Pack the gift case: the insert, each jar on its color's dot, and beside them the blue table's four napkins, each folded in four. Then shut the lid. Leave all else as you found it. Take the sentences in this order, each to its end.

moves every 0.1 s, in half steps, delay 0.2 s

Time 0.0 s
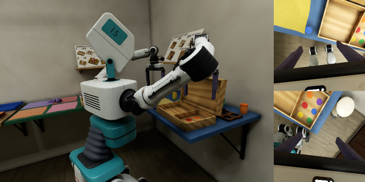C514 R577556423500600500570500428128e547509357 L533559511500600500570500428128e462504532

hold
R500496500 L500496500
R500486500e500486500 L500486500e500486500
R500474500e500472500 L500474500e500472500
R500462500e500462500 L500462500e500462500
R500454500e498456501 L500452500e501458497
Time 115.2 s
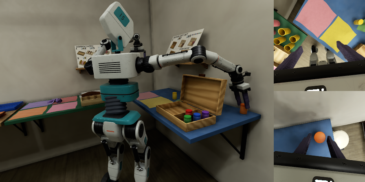C514 R678596479531595501505500400055e590504460 L503522606500600500593500464128e430467595

R501500502500500500490
R500500500500500500490
R500500500500500500490
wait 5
R500488500
R500472500
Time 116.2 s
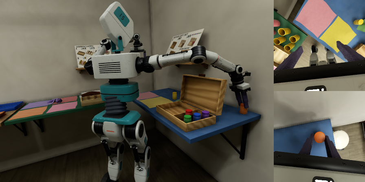C514 R678596479531595501505500400040e590504460 L503522606500600500593500464128e430467595

R499454498
R493442499
R480430502
R469420506
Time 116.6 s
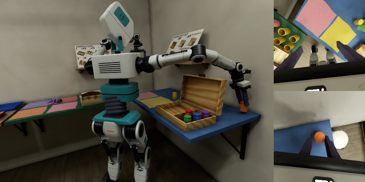C514 R678591479531595501505500400040e589502459 L504522606500600500593500464128e430467595

R462416505
R458418507e464458469
R458420507
R458420507
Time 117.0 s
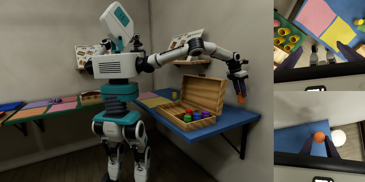C514 R672574480532595501505499400040e583492453 L503522606500600500593500464128e430467595

R458420507
R458418507
R458418507
R458420507
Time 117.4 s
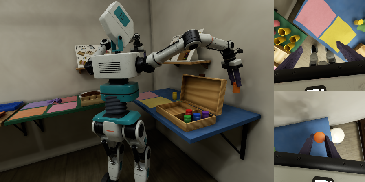C514 R663557482532595501505499400040e575483448 L503522606500600500593500464128e430467595

R458420507
R460420506
R464430506
R471444505e487502489
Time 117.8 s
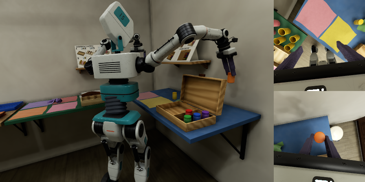C514 R654539483531595501505499400040e567475446 L504522606500600500593500464128e430467595

R480458505e498520485
R486472503e505522488
R494484501e503512494
hold
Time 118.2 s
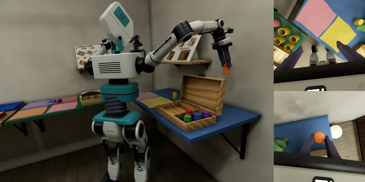C514 R647526484531595501505500400040e564474444 L503522606500600500593500464128e430467595

hold
hold
hold
B500500499
B500500493
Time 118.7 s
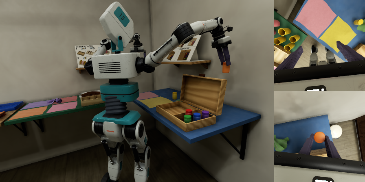C514 R646524484531595501505500400040e564476443 L504522606500600500593500464128e430467595

B500500481
R499500498 B500500466
R500500496 B500500453
L502500499 B500500443
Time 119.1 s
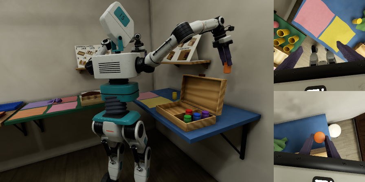C514 R645524477531595500501499400040e563476440 L507522604500600500592500461128e433467596

R499498498 L502500499 B500500435
R499498498 B500500430
B500500427
B500500427
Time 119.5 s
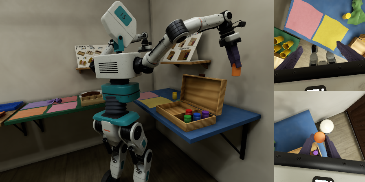C514 R637524444530595494483500401040e550476424 L525522594500600500583500445128e448467599

B500500430
L500500500 B500500437
B500500445
B500500455
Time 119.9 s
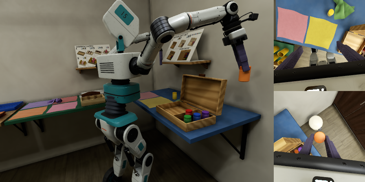C514 R620524407529595488462500408040e530476406 L543522578500600500569500428128e470467599

B500500468
R502500503 B500500482
L499500503
R502498503 L497500504
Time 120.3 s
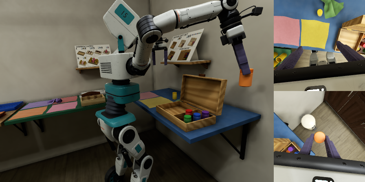C514 R607524388527595485451500413040e516476397 L551522567500600500560500420128e483467597

hold
hold
hold
R498504513500496500500
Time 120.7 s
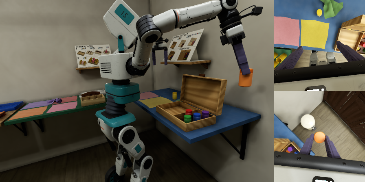C514 R607524388527595484451499413040e515476397 L551522567500600500560500420128e483467597

R494510526500492500500
R491518542500490500500
R487524555500486500500
R485530571500482500500
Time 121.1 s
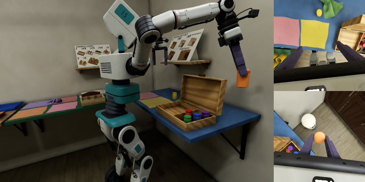C514 R606526392527595485454499411040e514476397 L551522567500600500560500420128e483467597

R482534581503478501500e493532483
R482538586503476501500e501538481
R482538586501476502500
R481538589501476502500
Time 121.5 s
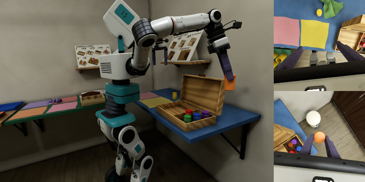C514 R602533408529595490467500406040e511479395 L551522567500600500560500420128e484467597

R481538589502476499500
R482538586502476499500
R482538586501478502500
R481538589501478502500
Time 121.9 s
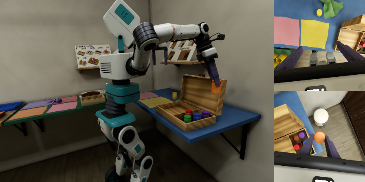C514 R598541427531595495485499401040e512483393 L551522567500600500560500420128e484467597

R481538589503476501500
R480538587502476499500
R482538586500476500500
R486542581501478502500
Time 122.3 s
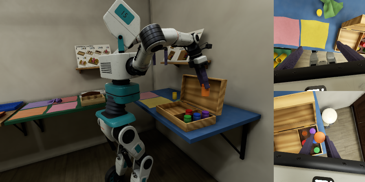C514 R594550446531595500502500400040e518485393 L551522567500600500560500420128e484467597

R491550574503482501500
R504562560502488499500
R514574545e566526520
R517582534
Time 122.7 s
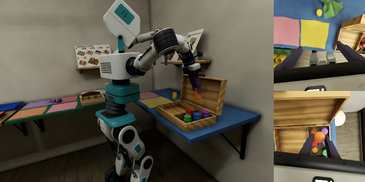C514 R591560463530595505517500401040e531489395 L551522567500600500560500420128e484467597

R514584524
R509576511
R504564503
R500548500
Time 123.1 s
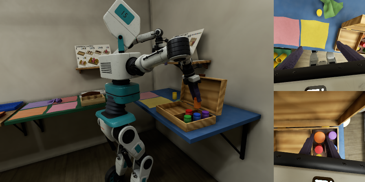C514 R595579470530595506518500402040e544496398 L551522567500600500560500420128e483467597

R499532498
R499516498
hold
R500500500
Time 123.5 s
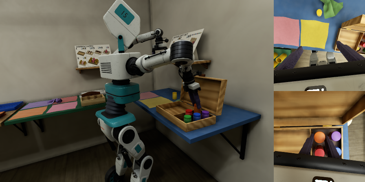C514 R595588470530595506518500402040e548500400 L551522567500600500560500420128e483467597

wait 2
R500500500
R500504500
R500506500
R499508498
R499510498
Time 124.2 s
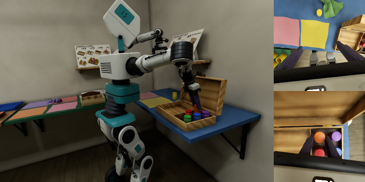C514 R595589470531595506518500402040e548500400 L551522567500600500560500420128e484467597

R500510500
R500510500
R500510500
R500510500
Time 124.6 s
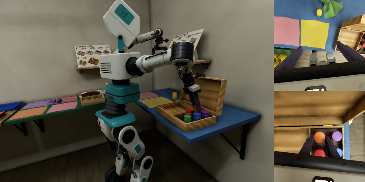C514 R595591470531595506518500402040e549501400 L551522567500600500560500420128e484467597

R498510501
R498510501
R500508500
R500504500
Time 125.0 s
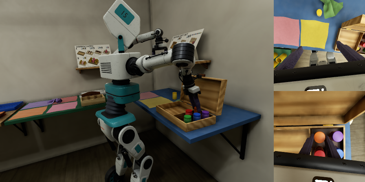C514 R595593470531595506518500402040e550502400 L551522567500600500560500420128e484467597

R500502500
hold
hold
R500502500500500500510
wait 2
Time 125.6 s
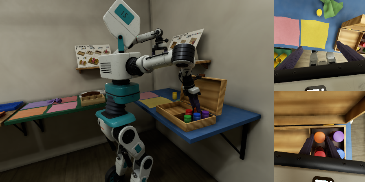C514 R595595470531595506518500402040e550502400 L551522567500600500560500420128e484467597

hold
hold
hold
R500486500 L496500505500496500500
R500472500500500500503 L490500510500492500494
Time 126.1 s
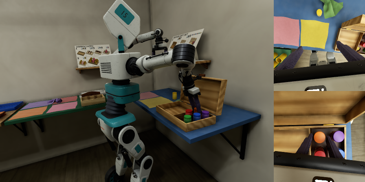C514 R595595470531595505518500402050e550503401 L551522567500600500560500420128e484467597

R499456503 L482500517500486500500
R497446506501500502504 L477500524500482500489
R488448523499500503500 L471502530500478500500
R474458544497498504506 L467502535500474500493
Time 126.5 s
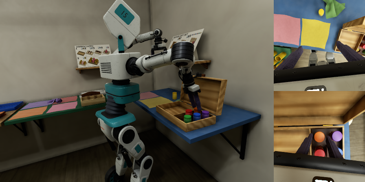C514 R595589470531595506518500402050e548500400 L549522569500600500565500424128e481467599

R465474564498498505500 L465502536500472500500
R459486574499498507500 L467502535500474500494
R456492580499498507500 L467502535500474500500e462492522
R454492581498496505503e571626593 L465502536499472503495e461492520
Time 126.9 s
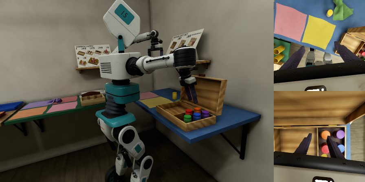C514 R590580479528596505519500402056e553509402 L542522576501600500578500437111e474466606

R454492581497496506500e565590608 L465500536499472503500
R458492584497498506500e561550608 L465502536500472500494
R463496585498498505500e553516603 L465502536500472500500
R467498588e547494600 L465502536500472500494
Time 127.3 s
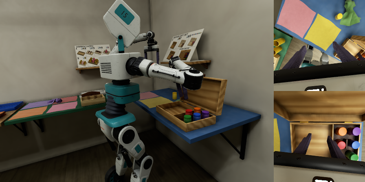C514 R579578496523597505521500402059e568534421 L534522584500600500589500455100e465464611

R475500590e541482597 L464504534500474500500
R480502591502500499500e532472594 L464508534501474502494
R482502590e526462591 L466510533501472502500
R484502589502500499500e520454588 L467510530500472500494
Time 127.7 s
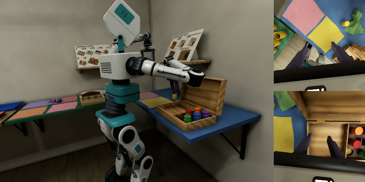C514 R572577515521598504522499402059e579534444 L527523592501600500597499475088e455464616

R482502590e512452587 L466512529500474500500
R483502592503498498503e506450584 L467514530500474500493
R485504591e496466587 L468516529500472500500
R485502591502500499500 L467516530499472503494
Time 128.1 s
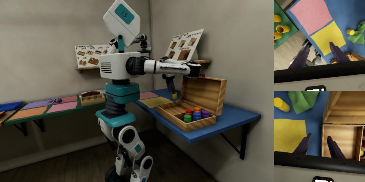C514 R568578535522598504521499402059e583525465 L519525598500600500600500495076e447465619

R493504589502500499500 L467516530501472502500
R507508586 L467516530500472500494
R526510579 L467514528500474500500
R541510573 L466516529500474500493
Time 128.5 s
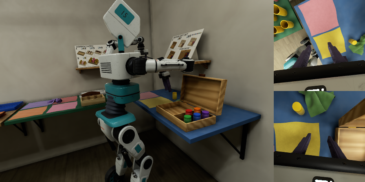C514 R566579555523597504522499402062e581520484 L512529605500600500599500517063e439468622

R555512570 L467516530500472500500
R559514568 L468516529500472500496
R554514559 L471512526501476502500e471508502
R545512548 L475510521501482502500e475506500
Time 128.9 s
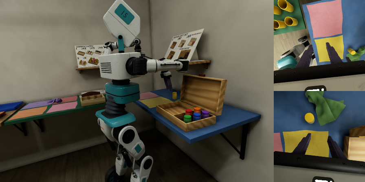C514 R574581572523597504522499402062e577520496 L504533611501600500593500537050e430472625

R536508535 L483506514500486500500
R525504527 L488506511500490500500
R514502513
R505502504 L498502501500498500497
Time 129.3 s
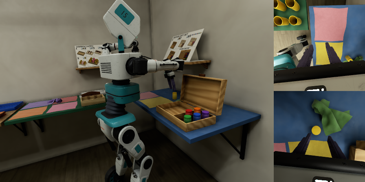C514 R583583583523597504522499402062e572520505 L499535616500600500586500550046e424474626

L499500498500500500497
hold
hold
hold
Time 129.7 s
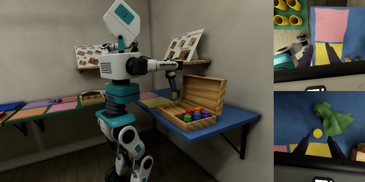C514 R585584584523597505522500402062e571520506 L498535617500600500585500553046e423474626

hold
hold
R503508501
R505518504500500500497
R507528508
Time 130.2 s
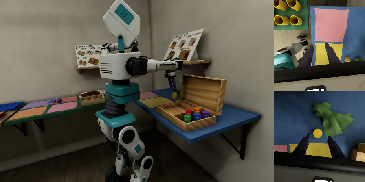C514 R585584584523597505522500402062e571520506 L498535617500600500585500552043e423474626

R508534509
R508538507
R507538505
R505532504
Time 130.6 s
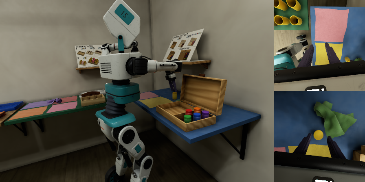C514 R586589586523597505522500402059e570523507 L498535617500600500585500552043e423474626

R504522503
R503512501
hold
hold
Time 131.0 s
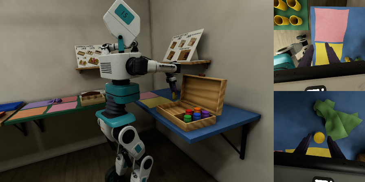C514 R588596587523597505522500402059e569526508 L498535617500600500585500552043e423474626

hold
R500500500500500500460
R500500500500500500460
R500500500500500500460
R498500501500500500460
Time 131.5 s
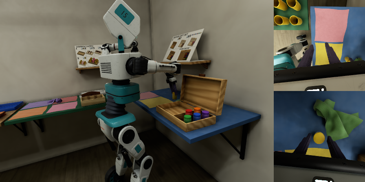C514 R588597587523597505522500402059e569526508 L498535617500600500585500552043e423474626

R500500500500500500490
R500500500500500500490
R500500500500500500490
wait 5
R497488499
R494474497
R489460492
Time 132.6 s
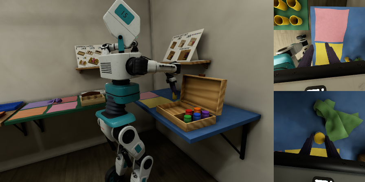C514 R588597587523597505522500402040e569526508 L498535617500600500585500552043e423474626

R481452487500502500500
R466454473500506500500
R452458456500512500500
R445462446500514500500
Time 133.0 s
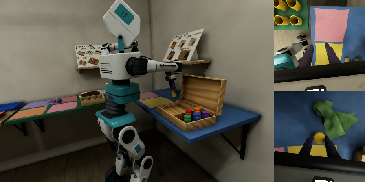C514 R585589585523597505522500402040e571522506 L498535617500600500585500552043e423474626

R442464446498514501500
R445466444498514501500
R450468439498514501500
R460474433498514501500e518482462
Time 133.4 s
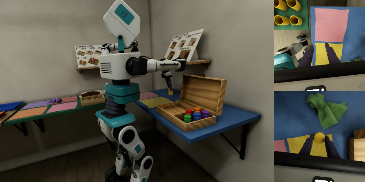C514 R574581574524597504513501401040e575519499 L498535617500600500585500552043e423474626

R475480427498514501500e518474458
R490486421498514501500e519464444
R499492416498512501500e520468434
R503496411499512503500
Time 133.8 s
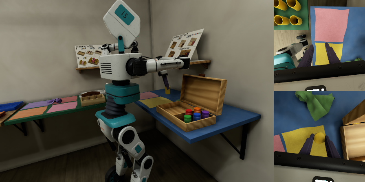C514 R565575560525597501503501400040e579515491 L498535617500600500585500552043e423475626

R506494412499512503500
R506494412498512501500
R506494412497514499500
R506494412498514501500
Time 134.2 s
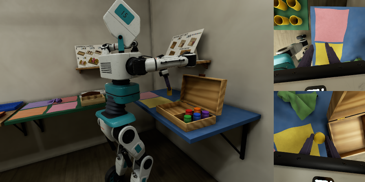C514 R566573541524597500494501400040e583512475 L498536617500600500585500552043e423474626

R505494415498512501500
R503494425498510501500
R504494438498510501500
R503496452
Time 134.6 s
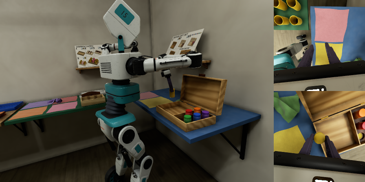C514 R567572522524597497484501401040e584512457 L498535617500600500585500552043e423474626

R502498467497504499500
R500500484
R500500496500502500500
hold
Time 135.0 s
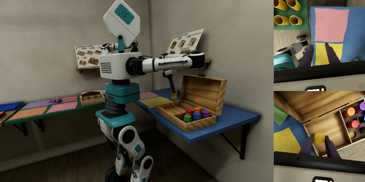C514 R568571511524597495479500402040e582512446 L498535617500600500585500552043e423474626

hold
B499500500
B491500500
B476500500
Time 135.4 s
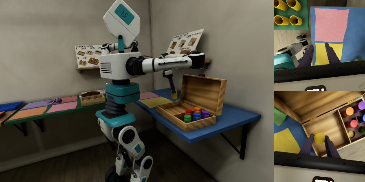C514 R568571511524597495478500402040e582512446 L498535617500600500585500552043e423474626

B461500500
B451500500
B449500500
B454500500
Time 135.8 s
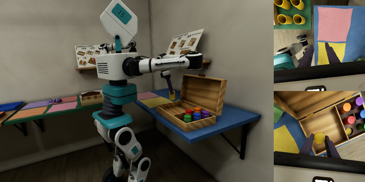C514 R561571505523597494478500402040e574512440 L491536611500600500585500552043e416474620

B466500500
B482500500
B496500502
B502500507
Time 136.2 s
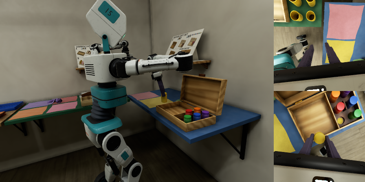C514 R544571493524597495478500402040e559512428 L474535599501600500585499552043e400474609

B502500514
B501500522
R498498501 B500500529
B499500535
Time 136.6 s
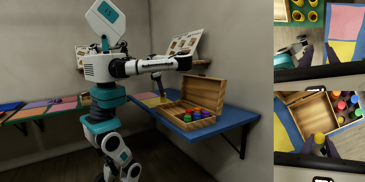C514 R544571495523597495480500402040e559512430 L472536600500600500584500554043e397474607

L498500501 B499500541
B500500547
B500500553
B500500559
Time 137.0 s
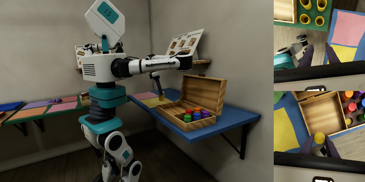C514 R542571506524597498491500400040e564512444 L460535603500600500578500563043e384474602

R498498501 B500500564
R498498501500498500500 L498500501 B500500568
B500500571
B500500575
